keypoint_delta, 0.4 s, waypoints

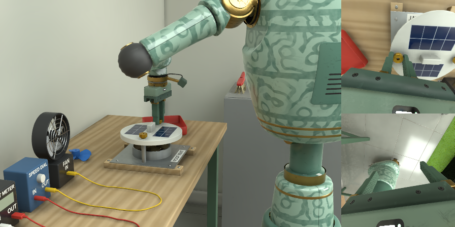R 602 554 1761, 0 100 0, 97 0 25, 110. L -46 430 1479, 0 100 0, -45 0 -90, 24. Base. Camera 545, 0 27 96, 100 1 0

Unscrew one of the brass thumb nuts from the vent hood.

R500500500 L498500500530501522473501478 B500500500
